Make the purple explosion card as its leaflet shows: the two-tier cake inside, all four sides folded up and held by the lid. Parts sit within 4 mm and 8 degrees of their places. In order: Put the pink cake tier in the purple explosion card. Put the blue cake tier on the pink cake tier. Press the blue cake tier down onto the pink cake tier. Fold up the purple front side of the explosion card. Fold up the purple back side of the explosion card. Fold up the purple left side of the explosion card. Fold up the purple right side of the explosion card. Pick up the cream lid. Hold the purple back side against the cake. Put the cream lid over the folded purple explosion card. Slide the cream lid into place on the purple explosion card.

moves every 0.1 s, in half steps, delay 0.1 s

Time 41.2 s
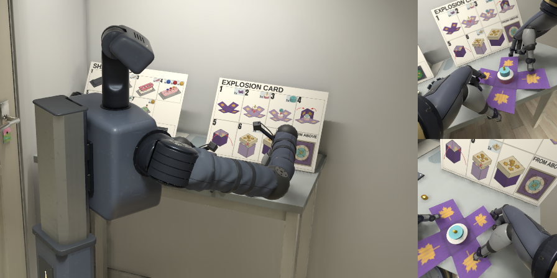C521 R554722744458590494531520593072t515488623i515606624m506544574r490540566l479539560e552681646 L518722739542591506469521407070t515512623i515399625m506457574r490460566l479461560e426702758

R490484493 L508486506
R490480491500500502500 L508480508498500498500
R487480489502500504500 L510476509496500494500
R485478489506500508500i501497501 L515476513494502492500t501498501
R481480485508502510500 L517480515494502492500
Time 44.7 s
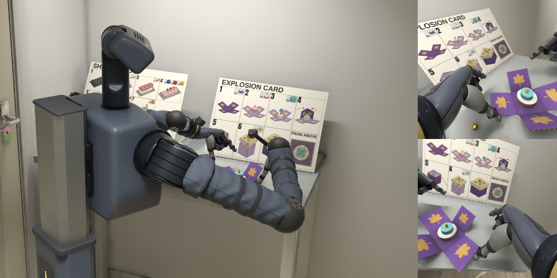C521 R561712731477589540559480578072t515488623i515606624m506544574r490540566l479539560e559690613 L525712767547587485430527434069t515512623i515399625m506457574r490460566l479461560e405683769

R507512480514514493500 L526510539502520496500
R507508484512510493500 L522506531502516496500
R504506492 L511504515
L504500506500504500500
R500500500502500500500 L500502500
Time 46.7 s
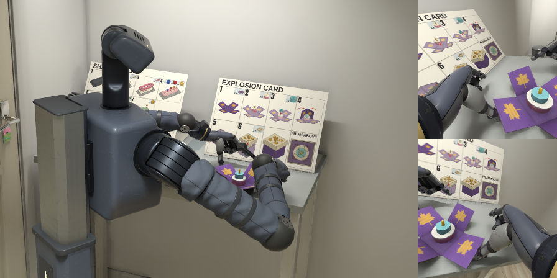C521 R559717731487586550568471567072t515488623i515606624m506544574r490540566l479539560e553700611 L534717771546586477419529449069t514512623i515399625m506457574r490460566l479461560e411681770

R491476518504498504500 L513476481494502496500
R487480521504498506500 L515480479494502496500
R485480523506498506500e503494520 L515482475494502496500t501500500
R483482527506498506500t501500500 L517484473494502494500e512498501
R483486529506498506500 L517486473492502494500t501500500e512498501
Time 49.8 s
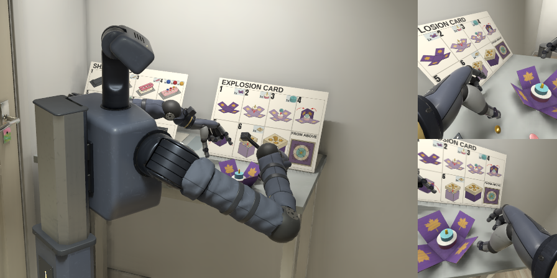C521 R559711732481586547564475573038t515511625i515585625m506544574r490540566l478539560e557694612 L513708777543588480424524440064t515507624i515400625m506457574r490460566l479461560e393672770

R506500504494484508500t500503500i500495500r500500501 L399494523495486510500
R506502506495482510500t500499500i500499500m500500501r500500501l501500500 L399492525497486510500
R504502508495480512500t500501500i500499500m500500499r500500499 L399492525496486508500
R502502508497480512500t500499500m500501500r500500499 L399492523494486508500
R504502508497480510500t500501500i500498500m500500499 L399492523494484508500
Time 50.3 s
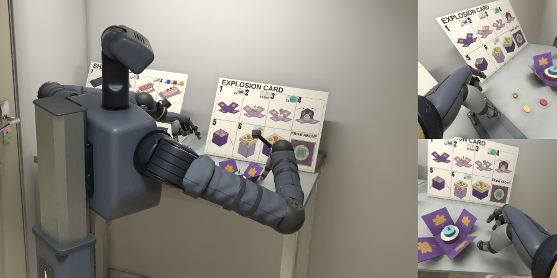C521 R560711733465586538553484584033t515513625i515580625m506543574r490540566l479539559e559689615 L486706784539590482432515429064t515507624i515400625m506457574r490460566l479461560e371660763

R504504510495482510500i500498500r500500499l500500499 L399492523495484510500
R504504510495482510500i500499500m500500501r500500501l500500501 L399490525497486510500
R504504510495480510500t500501500i500499500m500500501r500501500l500501500 L399494525497486510500
R504502508495480510500r500500501l500500501 L399498525496486508500e449454448
R502502508495482510500t500502500i500501500 L401504523497486510500
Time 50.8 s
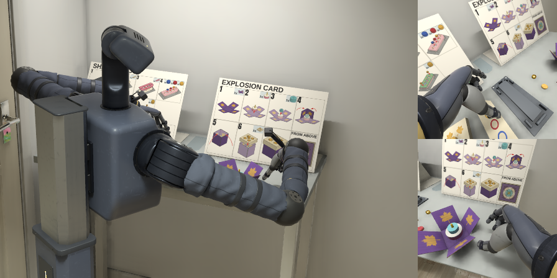C521 R560712735451583526538493592032t515514625i515578625m506543574r490540566l479539559e559686623 L459705790534593484441507419064t515507624i515400625m506457574r490460566l479461560e354645751

R502504510495482510500 L403512525499484510500
R502504510497482510500 L403522523499484512500
R502502508496486508500 L407524523499486512500
R502502504496490506500 L417524520499486512500
R502502504498492504500i500499500 L439516515500490508500
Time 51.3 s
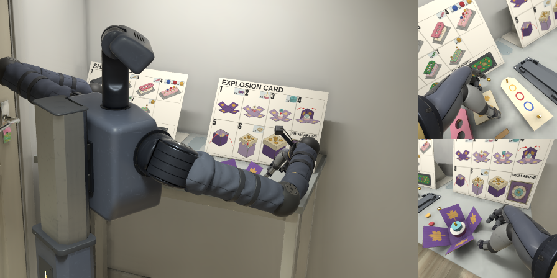C521 R561713737442580516525499597031t515515625i515579625m506543574r490540566l479539560e557685631 L434710796527595487453501412064t515507624i515400625m506457574r490460566l479461560e347635739

R500502502498494502500 L460510508500494506500
R500500502500496502500 L482504505
hold
R502500500500500500500 L502500500
hold
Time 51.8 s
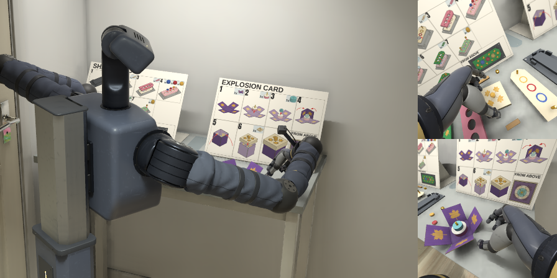C521 R561713737440579513521500598030t515515625i515578625m506543574r490540566l479539560e557685634 L428711798525596488455500411064t515507624i515400625m506457574r490460566l479461560e346634738

hold
L500508498
L500520498
L500532500
L500540500
L498540500
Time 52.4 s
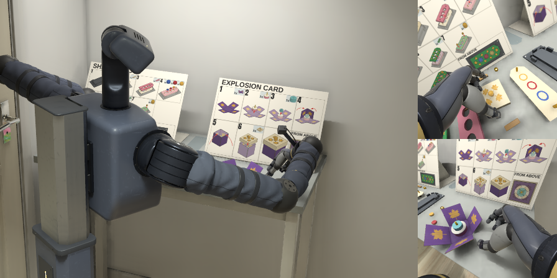C521 R561713737440579513522500598030t515515625i515578625m506543574r490540566l479539560e557684634 L428716798525596488455500411064t515507624i515400625m506457574r490460566l479461560e346635739

L498534498
L500524500
L500516500
L500508500
hold
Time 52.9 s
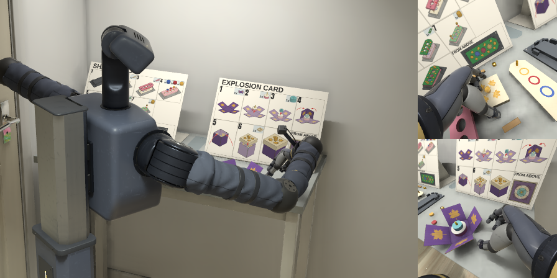C521 R561713737440579513522500598030t515515625i515578625m506543574r490540566l479539560e557684634 L428724797525596488455500411064t515507624i515400625m506457574r490460566l479461560e348637742

hold
Lt500495500i500506500
Lt500487500i500514500
Lt500488500i500513500
Lt500499500i500502500
Lt500491501i500509501m500500499r500500499l500500498
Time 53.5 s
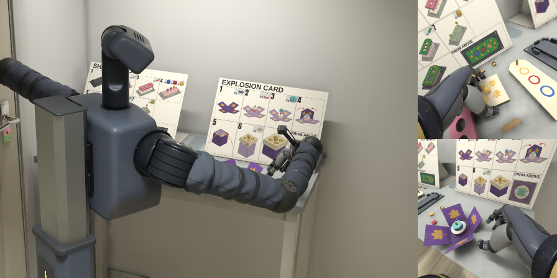C521 R561713737440579513522500598030t515515625i515578625m506543574r490540566l479539560e557684634 L428724797525596488455500411051t515499624i515409625m506457574r490460566l479461560e348638742

Lt501481500i501518500m500500497r500500497
Lt501475499i502524499l501500497
Lm500500497r500500497
Lt501475498i502525498m500500497r500500497l501499497
Lm500500497r500500497
Lm500500497r500500497l500500498
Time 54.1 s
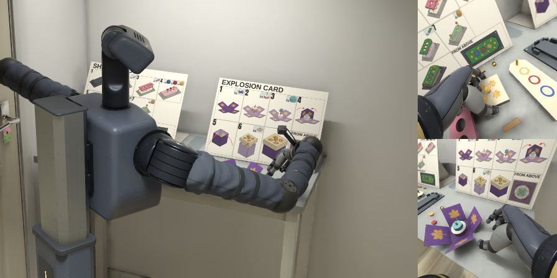C521 R561713737440579513522500598030t515515625i515578625m506543574r490540566l479539560e557684634 L428724797525596488455500411047t515496624i516411626m506456569r490460561l479460555e348638742

L500498500i501525498m500500497r500500497l500500498
L500486500
L500472498m500500497r499499498l500499498
L502450498
L510434494500502498500
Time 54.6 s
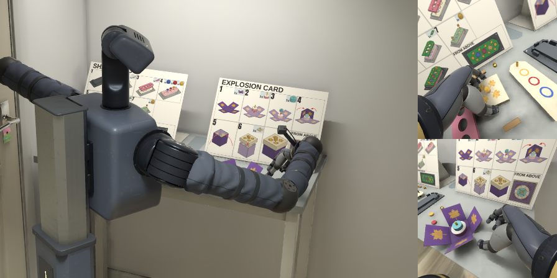C521 R561713737440579513522500598030t515515625i515578625m506543574r490540566l479539560e557684634 L428720797524596488455500411047t515496624i515411626m507456564r490459558l479459552e347635740

L527438483502506494500m500499499r500499499l500499499e489494483
L549454472501508488500
L572472458499512484500
L586482450499516480500r500498499
R500500500 L591486445501518478500
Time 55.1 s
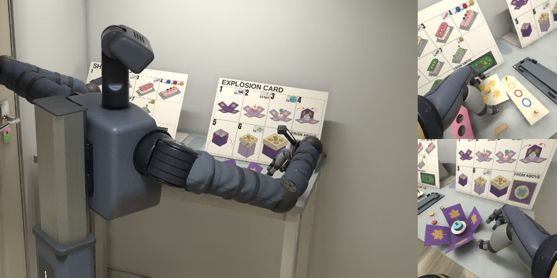C521 R561713737440579513522500598030t515515625i515578625m506543574r490540566l479539560e557684634 L441707790532594486449505414047t515496624i515411626m506455563r490458556l478458551e347636740

L593488445501516478500
L593488445501516478500
L593488445501516478500
L591490445501518478500
L593488445501518478500
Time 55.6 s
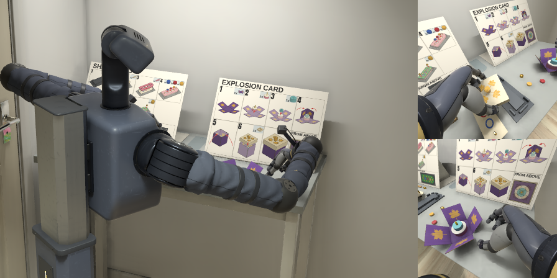C521 R561713737440579513522500598030t515515625i515578625m506543574r490540566l479539560e557684634 L466703775548586481439517423047t515496624i515411626m506455563r490457556l478458551e353646750

L593488445501516478500
L591488445501516478500
L589490447501516480500
L590494449501516480500
L584504452501514480500
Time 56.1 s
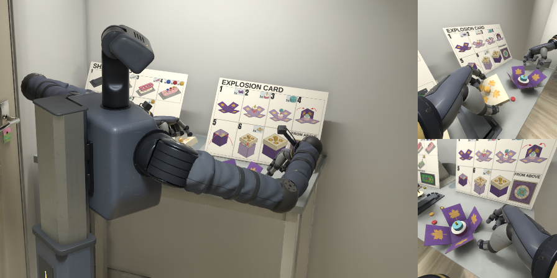C521 R561713737440579513522500598030t515515625i515578625m506543574r490540566l479539560e557684634 L491700761560576473432530434047t515496624i515411626m506455563r490457556l478458551e369658762

L578512454501514482500
L572518458501512484500
L564520463501510484500
L549516474501508488500e544546508
L533510482500506492500e530528504
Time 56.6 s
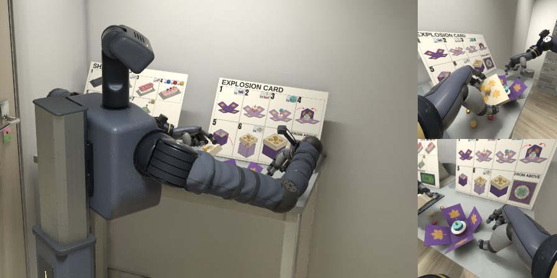C521 R561713737440579513522500598030t515515625i515578625m506543574r490540566l479539560e557684634 L511704749567566466430541442047t515496624i515412626m506455563r490457556l478458551e385673768

L516504491e514514501
L504502496500500498500e504506500
hold
hold
R494506502498500502500 L506508500502498500500
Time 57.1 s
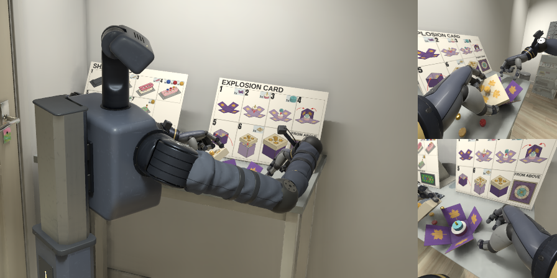C521 R561713737440579513522500598030t515515625i515578625m506543574r490540566l479539560e557684634 L514705747568564465430543443047t515496624i515411626m506455563r490457556l478458551e387674768

R486512503496500502500 L512516497504496500500
R482516505 L516520495
R482516505 L514518497
R484514503 L514514497
R484510501 L512508497
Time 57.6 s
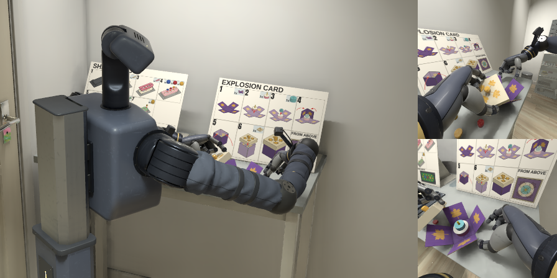C521 R557716738439578512522502598030t515515625i515578625m506543574r490540566l479539560e556686634 L517709747569565467431544443047t515496624i515411626m506455563r490457556l478458551e390679767

R486504503500500502500 L512500495502500502500
R488500503 L512496497
R490498502 L514492497502500504500
R494498500502500502500 L514494497500500508500
R494496500 L514492497502500508500
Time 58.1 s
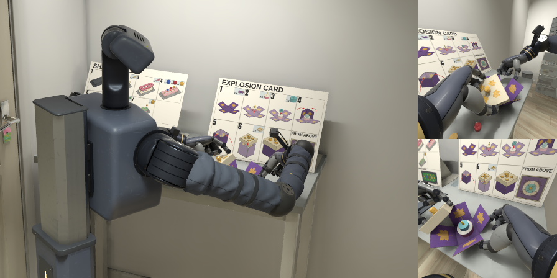C521 R554717739438578512522502598030t515515625i515578625m506543574r490540566l479539560e555688634 L521709746567567468430543443047t515496624i515412626m506455563r490457556l478458551e395678769

R494496500502500504500 L516492497502500508500
R492496502 L518492497502500508500
R490496502500500504500 L518492497502500510500
R490494502500500504500e502496498 L518494495502500510500
R490496501502500504500 L518494495502500508500
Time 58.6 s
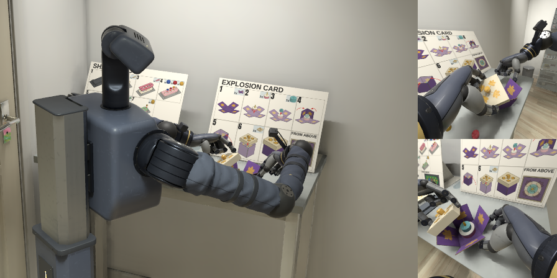C521 R552716739436576513522501598030t515515625i515578625m506543574r490540566l479539560e555688634 L524707745562572469427539444047t515496624i515412626m506455563r490457556l478458551e400674771

R490496501502500504500 L518494495500500506500
R488498501500500506500 L516494497500500506500
R488496503 L516496499
R488496503502500504500 L516496497502500504500
R488498503502500504500 L514498495
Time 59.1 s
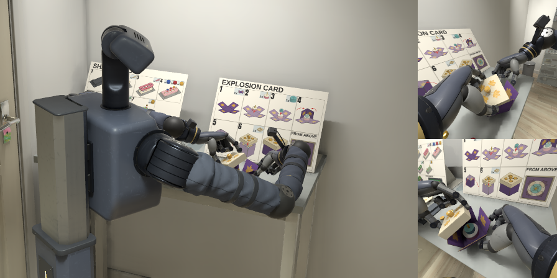C521 R549715740433573514522501598030t515515625i515578625m506543574r490540566l479539560e555689633 L529706745558576470425535444047t515496624i515412626m506455563r490457556l478458551e408671773

R488498501502500506500 L514498495500500502500
R486498503502500506500 L512500497500500502500
R486498503 L510498499500500502500
R486498503500500504500 L508498500500500502500
R488498503500500504500
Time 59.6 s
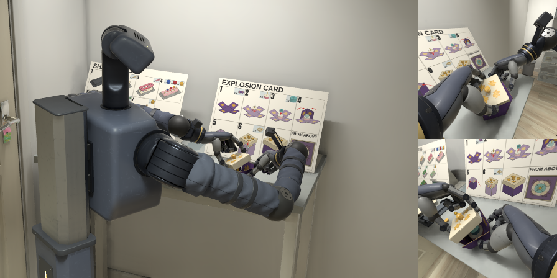C521 R545714741430570515522500598030t515515625i515578625m506543574r490540566l479539560e554690633 L532706744556577470424534445048t515496624i515412626m506455563r490457556l478458551e412671773

R490500502 L504500498
R490500501502500502500
R492500500
hold
R496498500 Lt502475499i501524498
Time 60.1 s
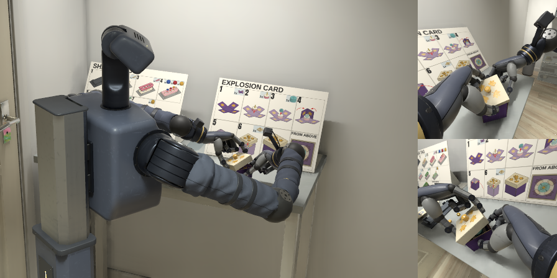C521 R543714741429568516522500598031t515515625i515578625m506543574r490540566l479539560e553691633 L533706744555578470424533445048t515496624i515412626m506455563r490457556l478458551e412671773

hold
R498500500
hold
hold
L504502498502500510500
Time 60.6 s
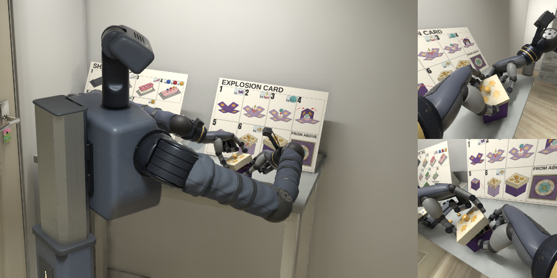C521 R543714741429568516522500598031t515515625i515579625m506543574r490540566l479539560e553691633 L533706744556578470424533445048t516496625i514412625m506455563r490457556l478458551e412671773

L508502498505500518500e532462506
L512504497505500524500e542454506
L514506497505500526500
R500502500 L512506497507500528500
R502504500 L510508499507500528500t500475498i503524498
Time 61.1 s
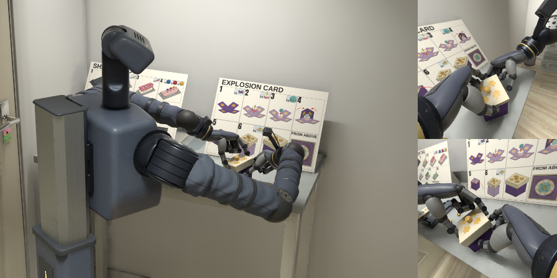C521 R543714741429568516522500598031t515515625i515579625m506543574r490540566l479539560e553691633 L535708743540588473419521446048t516497625i514412625m506455563r490457556l478458551e422661774

R510506498 L508510498507500528500
R518506495 L506510498505500526500
R524504493 L506512498505500522500
R528500493 L504510500505500518500
R534494492 L502508500503500512500
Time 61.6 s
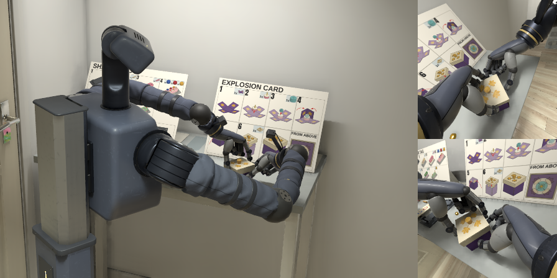C521 R546715740429568516522500598030t515515625i515578625m506544574r490540566l479539560e553691633 L536710743521595478416506446048t515496624i515412625m506455563r490457556l478458551e431656773

R538488492 L500506500502500506500
R540482492
R538480492
R526486495 L500504500500500500500
hold
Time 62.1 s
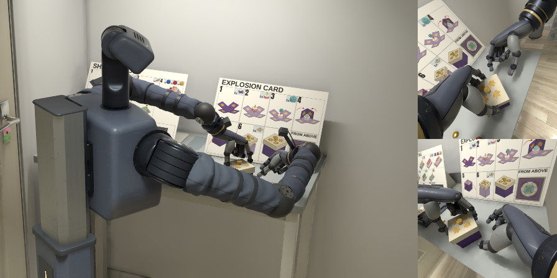C521 R556712738429568516522500598030t515515625i515578625m506544574r490540566l479539560e555688634 L536711743515597479416502446049t515497624i515412625m506455563r490457556l478458551e434654772

hold
hold
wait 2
R500502502
hold
R500500502
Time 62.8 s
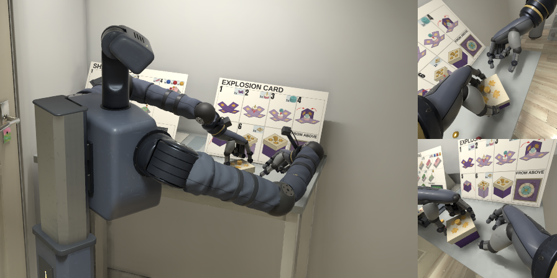C521 R557711738429568516522500598030t515515625i515578625m506544574r490540566l479539560e555687635 L536711743515597479416502446049t516497624i515411625m506455563r490457556l478458551e434654772

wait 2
Lt500480500i501518500
Lt500493500i500506500
Lt500501500i500499500
Lt500502500i500498500
Lt500503500i500498500
Lt500504500i500497500
Lt500505500i500494500m500501505r500502504l501502502
